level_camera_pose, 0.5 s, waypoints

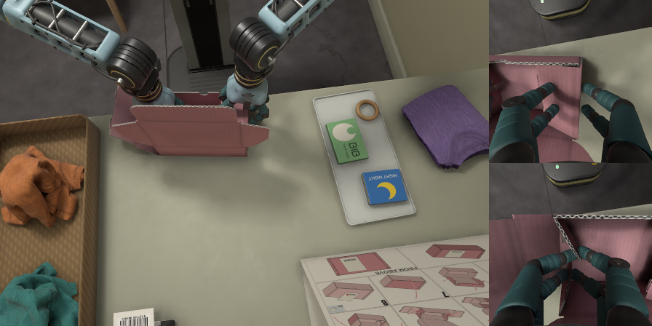R -204 683 345, 1 100 0, 100 -1 0, 0, tips 17 3 124, 19 17 130, -19 6 127, -19 -9 128. L -19 661 352, -13 99 -6, 99 12 -4, 39, tips 19 25 131, 19 -30 132, -19 -25 131, -19 25 131. Base. Camera 1507, -2 94 33, 100 2 0
R449671336501600500600499500000t500500500i500500500m500500500r500500500 L495665338487599494599512496039t500500500i500500500m500500500r500500500 B500500500

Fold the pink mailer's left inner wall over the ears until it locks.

R449672336501600500600499499000t501514490i500482493m500490495r500513494 L494672338500600493600500497032t500500501i500507499r500501500
